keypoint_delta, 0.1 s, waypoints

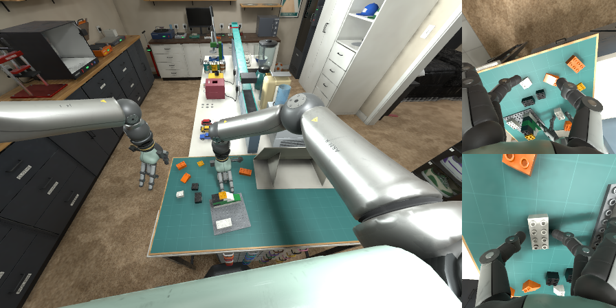R -37 682 437, 1 100 0, 22 0 -98, 44, tips 0 -32 145, 23 102 129, 0 30 147, -23 103 129. L -317 576 405, 1 100 1, 32 -1 95, 60, tips 0 39 145, 23 -101 131, 0 -38 146, -23 -101 130. Base. Camera 718, 0 76 65, 100 0 0

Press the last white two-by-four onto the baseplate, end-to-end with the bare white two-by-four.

R501502499499499494496499507t500505500i500500500m500496500r500500500 L499499500503501504501500495t500501500i500497498m500499500r500499499 B500500500
